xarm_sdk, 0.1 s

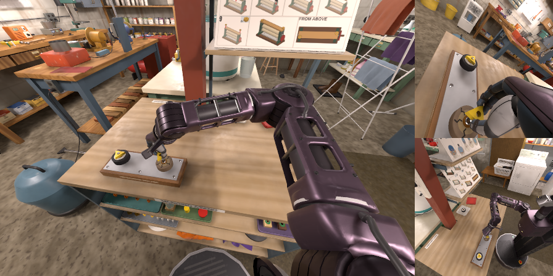R 452 51 910, 0 0 -100, 81 58 0, 18, tips 14 22 104, 20 55 105, 6 49 107, -8 35 47, -18 35 43. Base. Head -15 44. Camera 130 -23 1269, 69 -19 -70, -27 -96 0
arm.set_servo_cartesian([452.1, 50.5, 910.0, -179.9, -0.1, 125.5])
arm.set_gripper_position(191)
arm.move_thumb(13.7, 21.7, 104.5)
arm.move_index(20.0, 55.4, 104.8)
arm.move_middle(5.5, 49.4, 106.6)
arm.move_ring(-8.5, 35.3, 47.2)
arm.move_little(-18.3, 35.2, 43.2)
base.move(0.0, 0.0, 0.0)
head.move(-15.4, 44.4)

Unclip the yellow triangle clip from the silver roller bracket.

arm.set_servo_cartesian([463.7, 72.8, 910.7, -179.9, -0.1, 125.5])
arm.set_gripper_position(31)
arm.move_thumb(13.5, 30.7, 102.5)
arm.move_index(19.1, 51.7, 103.9)
arm.move_middle(5.0, 42.8, 103.4)
arm.move_ring(-8.7, 35.1, 47.2)
arm.move_little(-17.9, 34.6, 43.7)
base.move(-0.1, 0.0, 0.0)
head.move(-15.3, 44.4)
